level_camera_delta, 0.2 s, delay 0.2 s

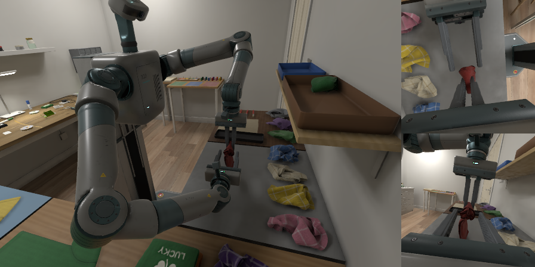R 97 471 700, 27 -1 96, 96 0 -27, 64. L 112 471 750, 0 100 0, -96 0 27, 13. Camera 1377, -2 46 89, 100 5 0

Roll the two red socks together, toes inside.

R506501523499501500500 L500500500500500500498
